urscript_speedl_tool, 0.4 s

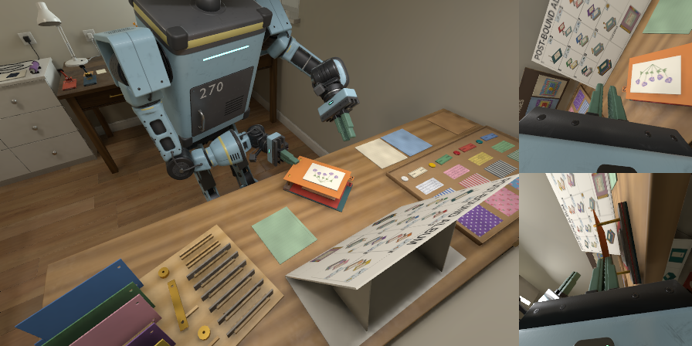R 102 548 627, 62 -2 -78, 1 100 -1, 2. L 244 416 588, 24 54 -81, -51 78 37, 10. Base. Camera 600, -2 69 73, 100 3 0

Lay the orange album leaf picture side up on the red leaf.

speedl(in_tool([0.000, 0.039, 0.000, 0.01, 0.00, 0.00]), a=5) # right
rq_move(236) # right
speedl(in_tool([0.000, 0.000, 0.000, 0.00, 0.00, 0.00]), a=5) # left
rq_move(231) # left
set_base([0.000, 0.000, 0.000])
